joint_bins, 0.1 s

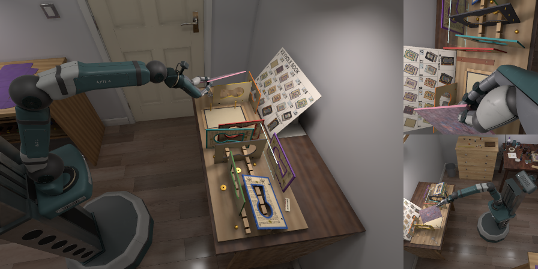R joints 8 18 84 25 142, 756 -93 308, 97 23 -11, 2 -50 -87, 0, tips 16 39 124, 24 52 125, 7 53 125. Torso joints 486. Base. Camera 352 -661 811, 34 53 -77, 83 -56 -2

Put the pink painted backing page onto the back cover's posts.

130 130 131 123 139 1 128 128 128 128 128 128 128 128 128 128 128 128 128
